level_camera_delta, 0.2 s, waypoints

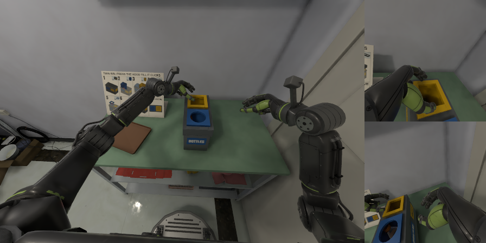R 252 328 384, -63 64 44, 57 -1 82, 23, tips 15 28 125, 24 66 125, 6 66 125, -10 40 66, -21 39 59. L 53 390 561, 79 62 0, -1 1 -100, 68, tips 15 -5 124, 24 -89 126, 6 -88 125, -10 -40 66, -21 -39 59. Base. Head 3 47. Camera 643, 0 73 68, 100 0 0

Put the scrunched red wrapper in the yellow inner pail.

R499500500500499499499t500499499i500500500m500499500r500500500l500500500 L402532483499475500501t500501500i500500500m500500500r500500500l501500500 B500500500 E502499
